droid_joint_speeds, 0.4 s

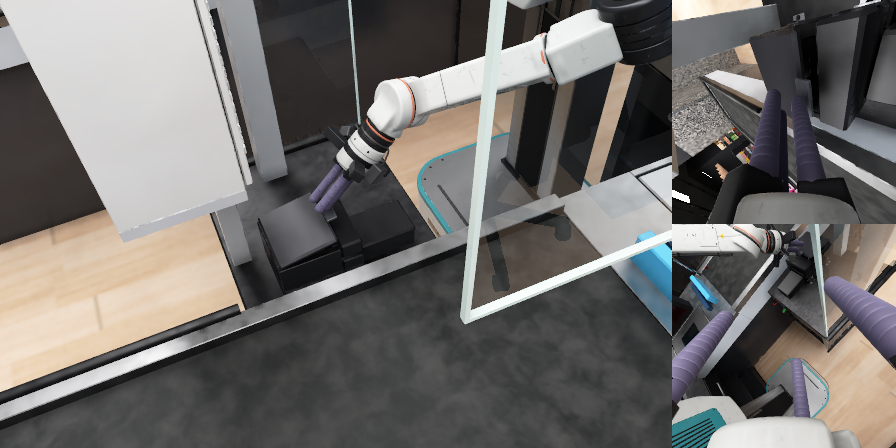R joints 143 53 65 143 87 35 7, 421 30 346, 37 71 -60, 93 -26 27, 116. L joints 119 64 38 108 -124 -40 173, 712 380 72, 71 0 -71, -71 0 -71, 17. Torso joints 749. Camera 924 1206 987, -18 -63 -75, -93 37 -9

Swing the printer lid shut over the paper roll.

[0.00, 0.00, 0.00, -0.01, 0.01, 0.00, -0.01, 0.00, -0.40, 0.09, 0.35, -0.03, -0.14, -0.06, -0.01, 0.86, -0.002]
